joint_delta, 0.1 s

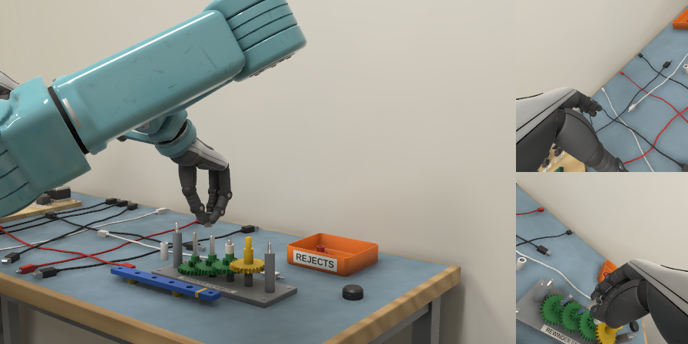R joints 132 32 -118 121 64 -72 103, 523 -125 116, 7 0 -100, 99 -14 7, 1, tips 15 39 123, 25 59 126, 6 51 124. L joints 79 63 -33 129 72 -105 51, 459 292 206, 0 0 -100, -100 0 0, 96, tips 15 12 123, 21 -106 124, 4 -106 125. Torso joints 225. Base. Camera -269 -860 375, 77 61 -17, 62 -78 -1

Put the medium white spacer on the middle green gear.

R484525493492471558427499t501509497i498491497m500499500 B500500500
